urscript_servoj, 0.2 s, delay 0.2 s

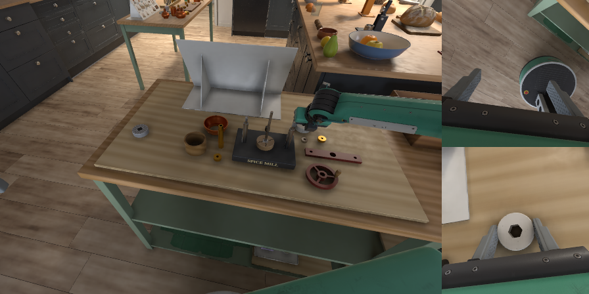R joints 93 67 -108 105 -128 62 76, 649 -451 29, 53 -23 -82, -40 -92 0, 57. L joints 97 81 -81 121 100 -104 42, 436 419 191, 0 0 -100, 0 -100 0, 110. Torso joints 536. Base. Camera 133 -17 527, 68 -15 -72, -21 -98 0
servoj([1.6234, 1.1684, -1.8865, 1.8390, -2.2410, 1.0753, 1.3194]) # right
rq_move(123) # right
servoj([1.7011, 1.4129, -1.4053, 2.1155, 1.7431, -1.8100, 0.7256]) # left
rq_move(0) # left
set_torso([0.536])
set_base([0.000, 0.000, 0.0000])

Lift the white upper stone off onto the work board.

servoj([1.6236, 1.1679, -1.8865, 1.8390, -2.2401, 1.0763, 1.3191]) # right
rq_move(88) # right
set_base([0.000, 0.000, 0.0005])
